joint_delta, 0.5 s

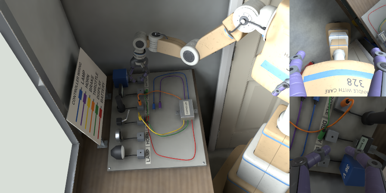R joints 14 34 87 57 -32 -89 -23, 187 -731 986, 23 -3 -97, 82 -54 21, 27, tips 0 -22 146, 0 22 146. L joints 161 -11 -117 82 -49 74 -75, 284 -3 1446, 0 0 -100, 0 -100 0, 126, tips 0 75 146, 0 -74 147. Torso joints 737. Base. Camera 851 -1 2090, -42 -45 -79, -63 77 -10

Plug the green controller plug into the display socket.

R490482490529521493533484t500509497i500488496 B500500500
